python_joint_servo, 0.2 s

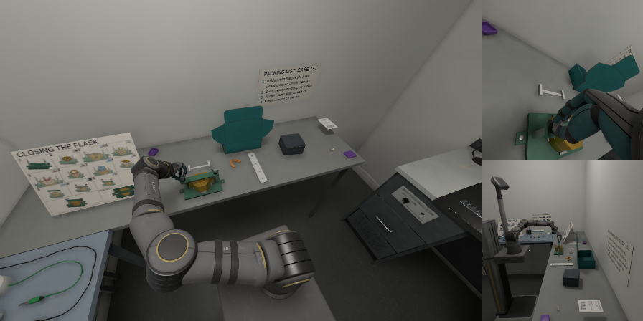R joints -83 71 -76 78 35 60 64, 511 259 112, 1 0 -100, 73 -69 1, 7, tips 6 28 104, 17 41 103, 4 53 106. Torso joints 583. Base. Camera 14 136 704, 63 -21 -74, -32 -95 0
arm.servo_j([-1.450, 1.235, -1.333, 1.367, 0.610, 1.054, 1.110])
arm.gripper.move(0.007)
arm.move_thumb(0.006, 0.028, 0.104)
arm.move_index(0.017, 0.041, 0.103)
arm.move_middle(0.004, 0.053, 0.106)
torso.move(0.583)
base.move(0.000, 0.000, 0.000)

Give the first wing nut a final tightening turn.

arm.servo_j([-1.461, 1.221, -1.327, 1.392, 0.607, 1.022, 1.077])
arm.gripper.move(0.000)
arm.move_thumb(0.022, 0.049, 0.096)
arm.move_index(0.017, 0.042, 0.104)
arm.move_middle(0.004, 0.040, 0.100)
